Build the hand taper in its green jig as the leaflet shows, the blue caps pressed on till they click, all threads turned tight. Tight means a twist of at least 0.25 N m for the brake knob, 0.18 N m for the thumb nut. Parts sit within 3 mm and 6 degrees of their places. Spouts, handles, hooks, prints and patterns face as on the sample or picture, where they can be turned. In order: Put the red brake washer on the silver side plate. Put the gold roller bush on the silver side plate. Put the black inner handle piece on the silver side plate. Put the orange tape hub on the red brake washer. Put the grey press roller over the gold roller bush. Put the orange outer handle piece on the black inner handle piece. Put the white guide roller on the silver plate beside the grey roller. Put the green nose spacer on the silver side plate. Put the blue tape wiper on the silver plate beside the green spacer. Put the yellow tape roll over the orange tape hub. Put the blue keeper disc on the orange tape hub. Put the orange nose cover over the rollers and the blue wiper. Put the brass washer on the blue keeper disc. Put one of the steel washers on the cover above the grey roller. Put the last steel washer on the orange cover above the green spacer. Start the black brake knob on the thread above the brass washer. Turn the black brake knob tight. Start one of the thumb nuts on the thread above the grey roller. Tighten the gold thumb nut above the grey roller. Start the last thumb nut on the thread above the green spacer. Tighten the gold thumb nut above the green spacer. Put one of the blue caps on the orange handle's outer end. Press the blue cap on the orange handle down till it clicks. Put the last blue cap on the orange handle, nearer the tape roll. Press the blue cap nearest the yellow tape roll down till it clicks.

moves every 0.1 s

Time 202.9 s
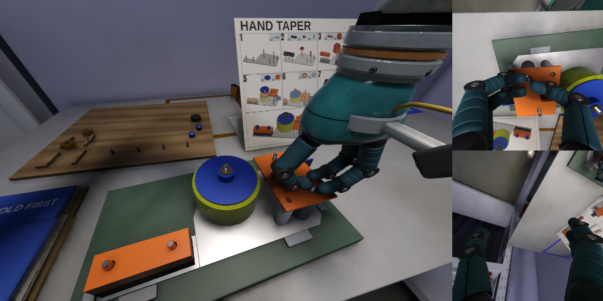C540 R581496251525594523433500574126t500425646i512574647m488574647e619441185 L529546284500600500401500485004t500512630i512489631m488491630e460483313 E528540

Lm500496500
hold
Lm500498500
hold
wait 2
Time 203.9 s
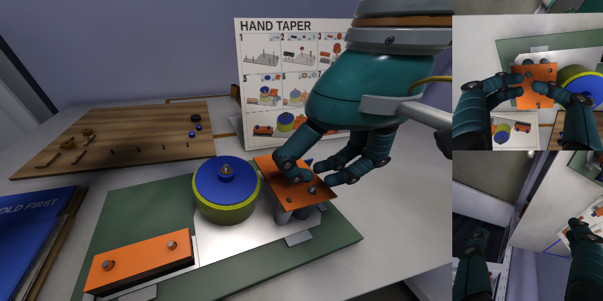C540 R581496251525594523433500574126t500425646i512574647m488574647e619441185 L529541284500600500401500485010t500514629i512486631m488487630e460480314 E528540

L500468500
L500465501
L492470504500492500500
L478480509500477500500
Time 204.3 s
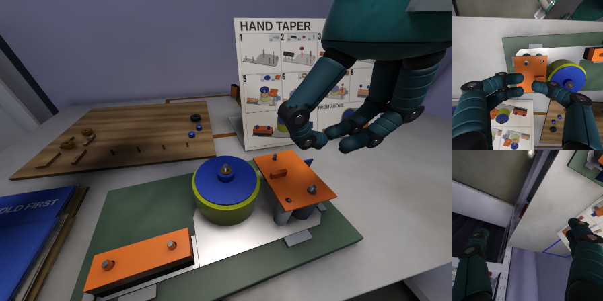C540 R581496251525594523433500574126t500425646i512574647m488574647e618441185 L526527285500600500403500476010t500514629i512486631m488487630e459473315 E528540

L466491514500462500500
L458501517500453501500
L455506518500449501500
L453508519500447501500
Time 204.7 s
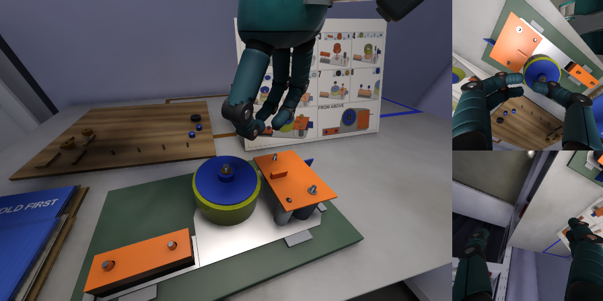C540 R581496251525594523433500574126t500425646i512574647m488574647e619441185 L511527291500600500434500425010t500514629i512486631m488487630e441472318 E528540

L453509519500445501500
L453509519500445500500
L453508519500446500500
L453508519500446501500
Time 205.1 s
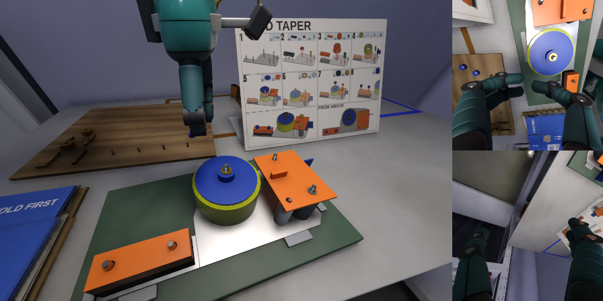C540 R581496251525594523433500574126t500425646i512574647m488574647e619441184 L487531301500600500520500402010t500514629i512486631m488487630e417472316 E528540

L453509519499445501500
L453509519500446501500
L453508519500446501500
L454508519500446500500
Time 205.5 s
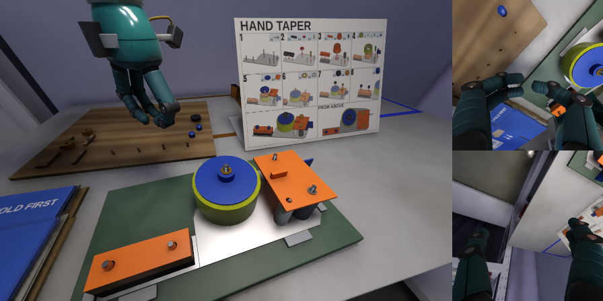C540 R581496251525594523433500574126t500425646i512574647m488574647e619441185 L469534308500600500579500439010t500514629i512486631m488487630e395469307 E528540

L453508519500445500500
L453508519500445501500
L454509519500446501500
L454509520500446501500
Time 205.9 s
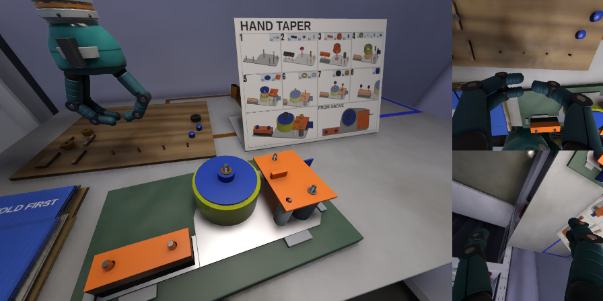C540 R581496251525594523433500574126t500425646i512574647m488574647e619441185 L448538316500600500599500516010t500514629i512486631m488487630e379461295 E528540

L453508520500446501500
L453508520500446500500
L453509520500446500500
L453509519500446501500
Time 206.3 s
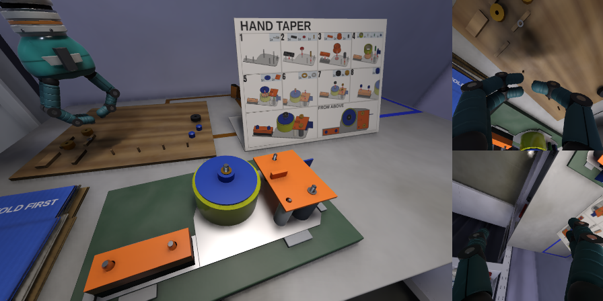C540 R581496251525594523433500574126t500425646i512574647m488574647e619441185 L427542325500600500556500583010t500514629i512486631m488487630e372452285 E528540

L455510519500448501500
L458513518500451500500
L468518514500462500500
L481526507500479501500
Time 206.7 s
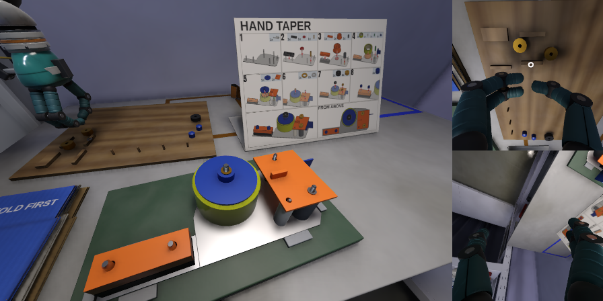C540 R581496251525594523433500574126t500425646i512574647m488574647e619441185 L409549333500600500485500599010t500514629i512486631m488487630e370450282 E528540

L493527503500491501500
L498521501
L500511500500500500500
hold
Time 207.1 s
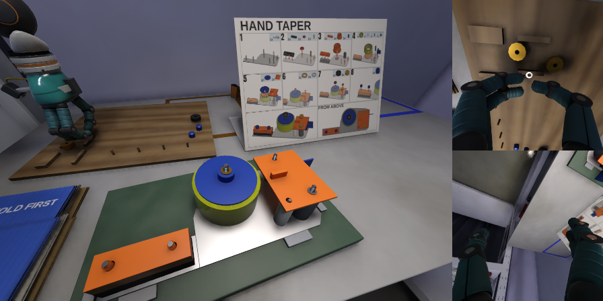C540 R581496251525594523433500574126t500425646i512574647m488574647e619441185 L408556333500600499481501598010t500514629i512486631m488487630e371455284 E528540

L501501500
hold
L500500500
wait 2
L500499500
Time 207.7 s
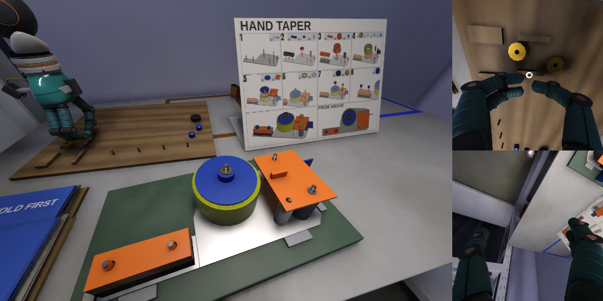C540 R581496251525594523433500574126t500425646i512574647m488574647e619441185 L408557333500600500481500598010t500514629i512486631m488487630e371455284 E528540

hold
hold
hold
L500504502
Re500500500 L500508503e503503504
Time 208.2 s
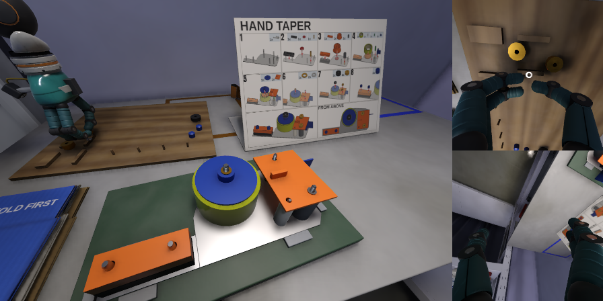C540 R581496251525594523433500574126t500425646i512574647m488574647e619441185 L408557333500600500481500598010t500514629i512486631m488487630e371456284 E528540

L500510502
L500508501
L499507499
L500505500
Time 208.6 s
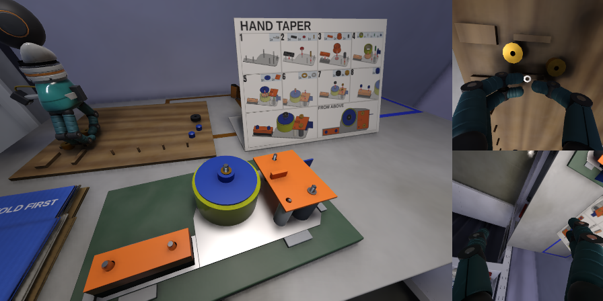C540 R581496251525594523433500574126t500425646i512574647m488574647e619441185 L407561334500600499481501598010t500514629i512486631m488487630e372457286 E528540

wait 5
Li500501500
L500501500
hold
hold
L500501500
L500502500
hold
hold
Lt500495500i500505500m500505500
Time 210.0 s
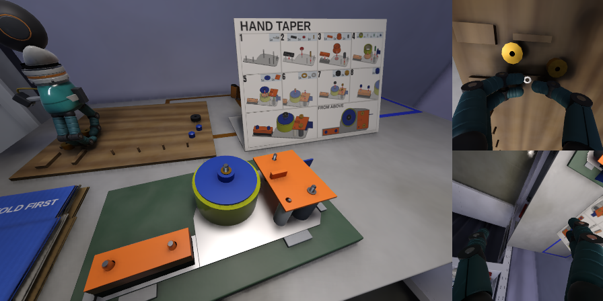C540 R581496251525594523433500574126t500425646i512574647m488574647e619441185 L408561334500600500481500598010t500514629i512487630m488487630e372458286 E528540

hold
L500501500m500505500
Lt500501500i500500501m500505500
Lt500500499i500501500m500500499
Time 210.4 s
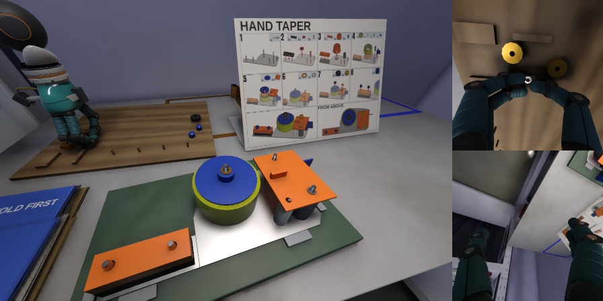C540 R581496251525594523433500574126t500425646i512574647m488574647e619441185 L408561334500600499481500598003t500512630i512489631m488493631e372458286 E528540

Li500501499
Lt500499500m500499500
Li500501500
hold
L500500500
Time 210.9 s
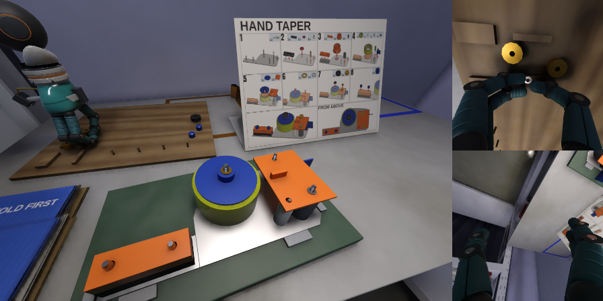C540 R581496251525594523433500574126t500425646i512574647m488574647e619441185 L408561334500600500481500598004t500512629i512489630m488492630e372458286 E528540

L500498500
L500495500
L500493500
L500493500
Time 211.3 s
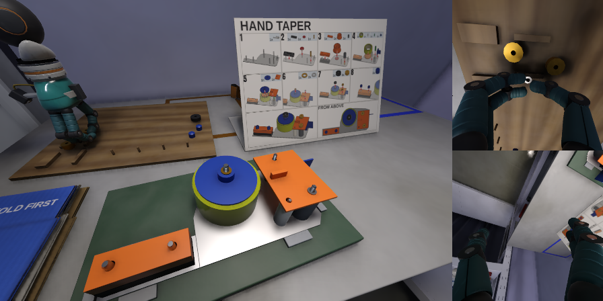C540 R581496251525594523433500574126t500425646i512574647m488574647e619441185 L408559334500600500481500598004t500512630i512489631m488492630e372457286 E528540

L500495500i500502499
hold
L500499500t500499499
hold
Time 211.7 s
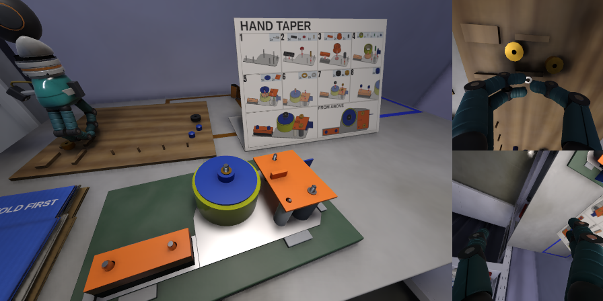C540 R581496251525594523433500574126t500425646i512574647m488574647e619441185 L408558334500600500481500598004t500512630i512490631m488492630e371456285 E528540

hold
L500495500
L502489499
L512484496500498500500
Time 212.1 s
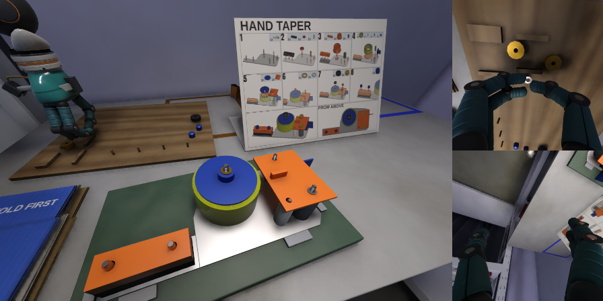C540 R581496251525594523433500574126t500425646i512574647m488574647e619441185 L409555333500600500481500598004t500512629i512490631m488492630e371455285 E528540

L525482492500495500500
L539485488500492500500
L550488484499490500500
L556490483499489500500
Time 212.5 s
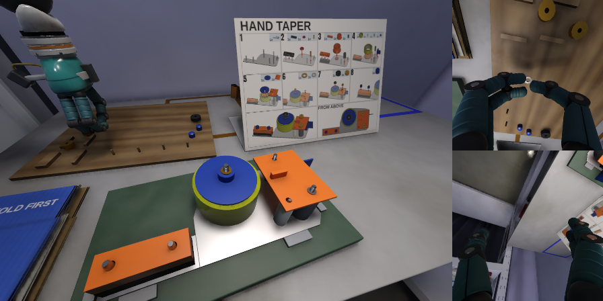C540 R581496251525594523433500574126t500425646i512574647m488574647e619441185 L427549328500600499469501595004t500512629i512490631m488492630e373455287 E528540

L557491482500488500500
L557492482500488500500
L557492482500488501500e527523528
L558492482500488501500e533523530
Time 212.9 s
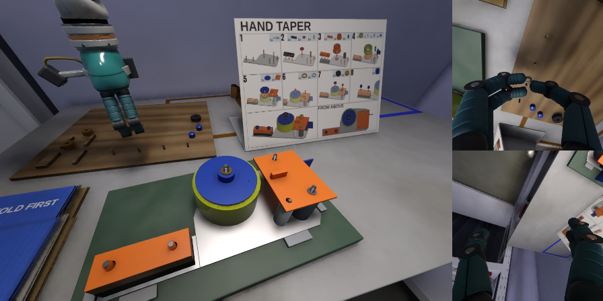C540 R581496251526594523433500574126t500425646i512574647m488574647e619441185 L452545320499600500452500588004t500512629i512490631m488492630e382465298 E528540

L558491483500489500500
L557493482499489500500
L558491483500488500500
L558491483500488500500
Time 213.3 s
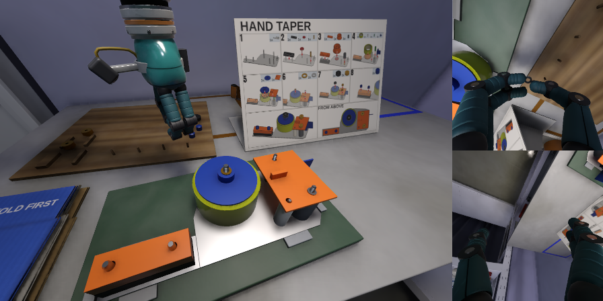C540 R581496251526594523433500574126t500425646i512574647m488574647e619441185 L475542313500600500440500580004t500512629i512490631m488492630e401475310 E528540

L557492482500488500500
L557492482500488499500e558510516
L558492482500488499500e560506511
L557493483500488500500
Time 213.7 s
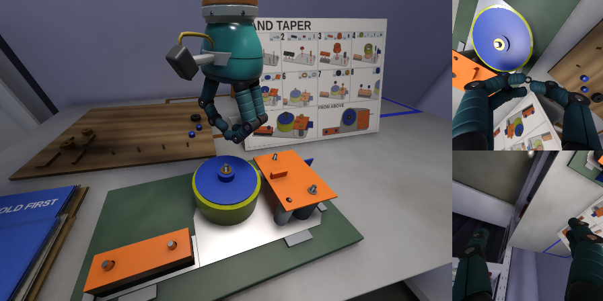C540 R581496251525594522433500574126t500425646i512574647m488574647e619441185 L500538306500600500426500568004t500512629i512490631m488492630e426480317 E528540

L554494484500489500500
L544503486500491500500
L533509490500494500500
L518512495500496499500
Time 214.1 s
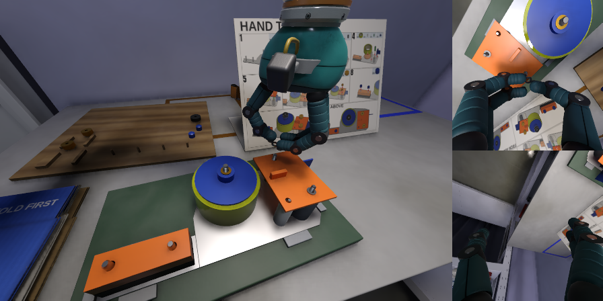C540 R581496251525594523433500574126t500425646i512574647m488574647e618441185 L521540299499600500418500557004t500512629i512490631m488492630e447483316 E528540

L505512498
L499508500
hold
hold
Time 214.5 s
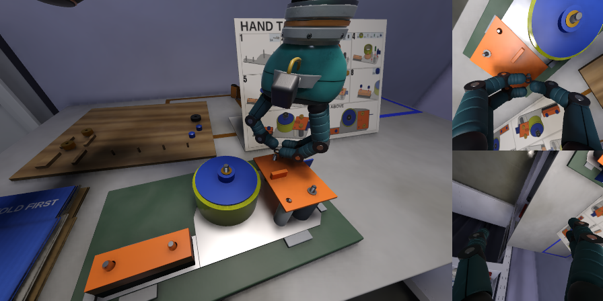C540 R581496251525594523433500574126t500425646i512574647m488574647e619441185 L521542299500600500417500556004t500512629i512490631m488492630e448485316 E528540

L500502501
L500503501
L499503501
L500502500
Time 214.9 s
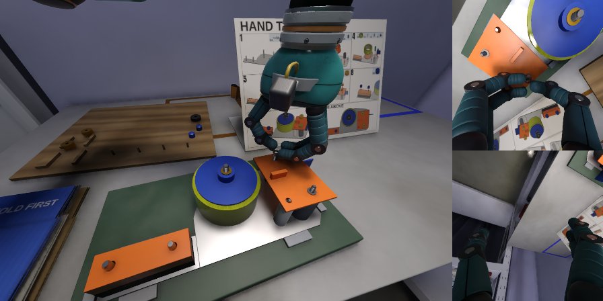C540 R581496251525594523433500574126t500425646i512574647m488574647e619441185 L521543299500600500417500556004t500512629i512490631m488492630e448486316 E528540

L500502500
L500501500
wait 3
L499500500
hold
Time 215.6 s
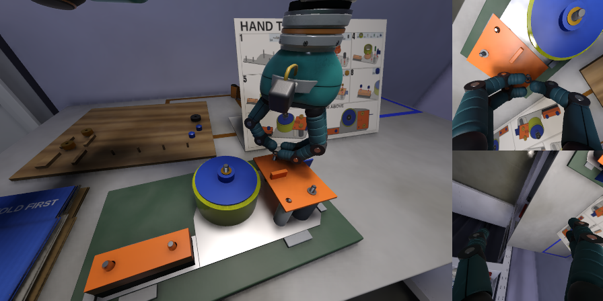C540 R581496251525594523433500574126t500425646i512574647m488574647e619441185 L521544299500600500417500556004t500512629i512490631m488492630e447486315 E528540

hold
hold
hold
L501500500
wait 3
L500501500
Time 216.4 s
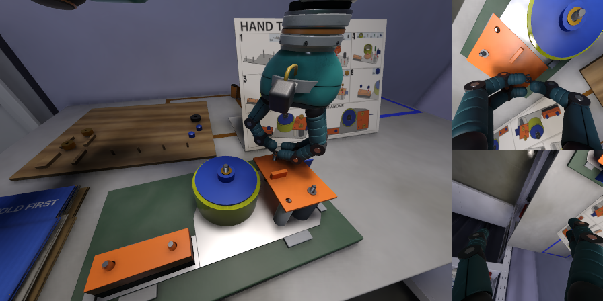C540 R581496251525594523433500574126t500425646i512574647m488574647e619441185 L521544299500600500417500556004t500512629i512490631m488492630e448486315 E528540

hold
L500502500
L500502500
L500503500
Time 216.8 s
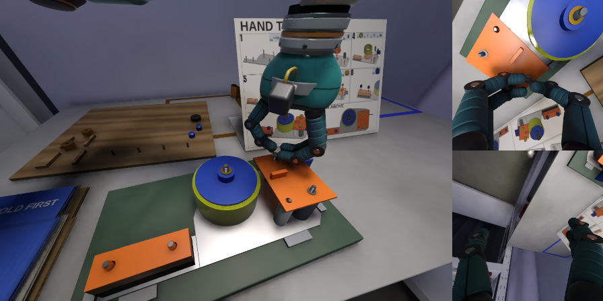C540 R581496251525594523433500574126t500425646i512574647m488574647e619441185 L521544300500600500417500556004t500512629i512490631m488492630e448486315 E528540

L500503500
L500504500
L500504500
L500503500
